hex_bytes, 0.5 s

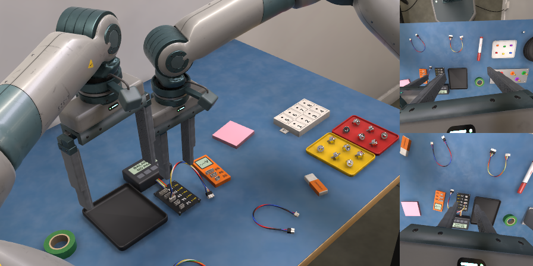R -85 664 775, -4 100 3, -74 -1 -67, 50. L -168 562 631, 0 100 0, -66 0 -75, 128. Camera 791, -4 60 80, 100 6 0

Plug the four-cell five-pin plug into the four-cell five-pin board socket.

done
